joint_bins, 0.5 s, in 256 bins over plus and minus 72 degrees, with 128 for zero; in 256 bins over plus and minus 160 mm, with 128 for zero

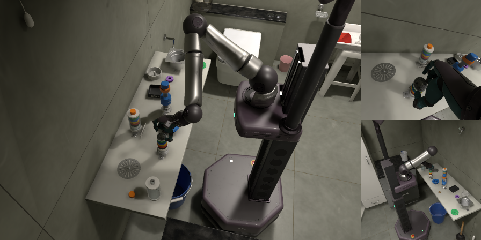R joints 19 63 63 124 63 -77 -21, 471 165 961, 21 24 -95, 75 -66 0, 34, tips 15 13 110, 15 80 110, 6 44 74, -10 40 65, -22 40 58. Torso joints 783. Base. Camera 285 961 2070, 8 -63 -77, -99 -12 0

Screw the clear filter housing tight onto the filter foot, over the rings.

117 127 131 117 133 138 94 89 128 128 128 128 128 128 128 128 128 128 128 128 128 127 129 128 128 128 128
